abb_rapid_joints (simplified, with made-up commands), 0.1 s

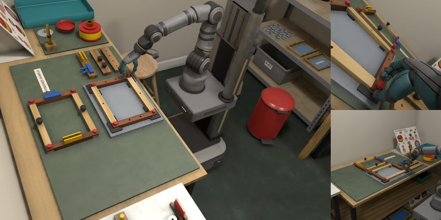R joints -19 -17 -23 122 -12 35 8, 439 -34 65, 2 -1 -100, 100 -9 2, 33, tips 13 16 105, 20 62 105, 5 62 106. Torso joints 328. Base. Camera 960 970 985, -43 -56 -71, -86 50 13
MoveAbsJ [-19.1,-16.6,-22.8,122.4,-12.0,35.3,7.6], v10, fine, tool0;
g_MoveTo 33.4;
Set_thumb [13.1,16.1,104.6];
Set_index [19.9,61.9,105.1];
Set_middle [4.8,62.2,105.5];
Set_torso [328.2];
Set_base [0.0,0.0,0.0];

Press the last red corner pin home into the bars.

MoveAbsJ [-19.4,-16.4,-22.8,120.1,-11.5,37.9,7.1], v100, fine, tool0;
g_MoveTo 34.3;
Set_thumb [13.2,15.7,104.6];
Set_index [19.9,62.1,105.1];
Set_middle [4.8,62.4,105.5];
Set_base [0.0,0.2,0.0];
